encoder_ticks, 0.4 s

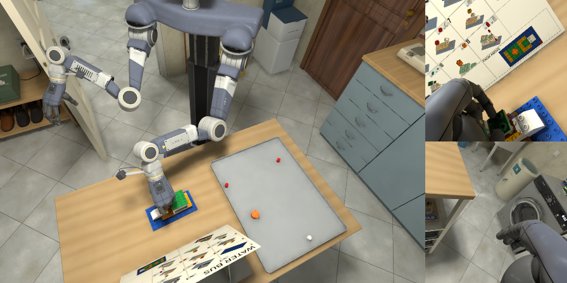R joints -8 64 64 103 -28 -108 -67, 471 -401 1041, 0 0 -100, 100 0 0, 96, tips 15 -12 123, 21 106 124, 4 106 125, -13 107 122, -28 104 102. L joints -2 57 -33 54 -9 -94 70, 659 139 946, 0 1 -100, -68 -73 -1, 8, tips 17 -31 107, 18 -63 107, 7 -45 64, -10 -43 57, -22 -41 52. Torso joints 618. Base. Camera 912 404 1845, -55 -18 -82, -36 93 4
1956,2777,2780,3220,1726,814,1286,96,15,-12,123,21,106,124,4,106,125,-13,107,122,-28,104,102,2022,2694,1677,2668,1947,982,2848,8,17,-31,107,18,-63,107,7,-45,64,-10,-43,57,-22,-41,52,618,0,0,2048

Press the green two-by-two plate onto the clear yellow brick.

1956,2777,2780,3220,1726,814,1286,96,15,-12,123,21,106,124,4,106,125,-13,107,122,-28,104,102,2018,2694,1676,2657,1944,985,2856,0,17,-34,105,19,-59,105,7,-44,65,-10,-42,58,-21,-41,53,618,0,0,2048
